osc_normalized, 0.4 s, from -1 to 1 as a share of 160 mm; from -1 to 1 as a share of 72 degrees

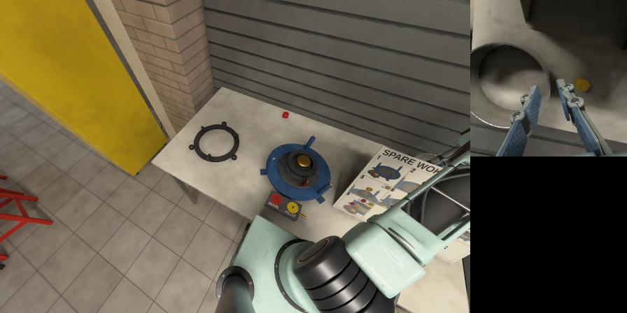R 623 -362 147, -1 1 -100, -50 87 1, 30. Base. Camera -20 168 710, 45 25 -86, 49 -87 0

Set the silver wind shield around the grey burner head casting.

[0.001, -0.001, -0.128, 0.000, 0.000, 0.000, 0.56, 0.000, 0.000, 0.000]
